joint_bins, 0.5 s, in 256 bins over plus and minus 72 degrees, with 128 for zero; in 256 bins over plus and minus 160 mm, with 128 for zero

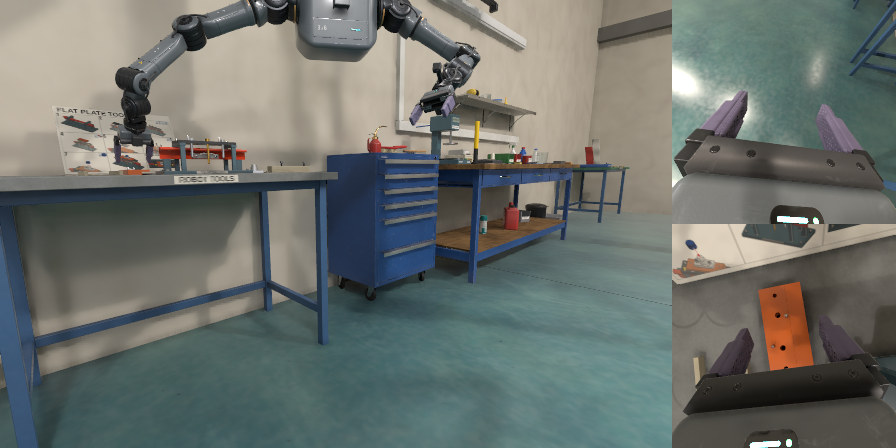R joints 14 70 -65 43 -58 -12 33, 72 -788 920, -49 -30 -82, -52 85 0, 90. L joints 17 57 -53 104 -18 -8 -141, 478 187 1028, 53 -58 -62, -80 -59 -12, 94. Torso joints 655. Base. Camera 1455 -293 869, -97 19 -16, 19 98 -1

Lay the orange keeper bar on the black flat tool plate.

131 116 125 106 133 132 118 244 128 128 128 128 128 128 128 255 128 128 128 128
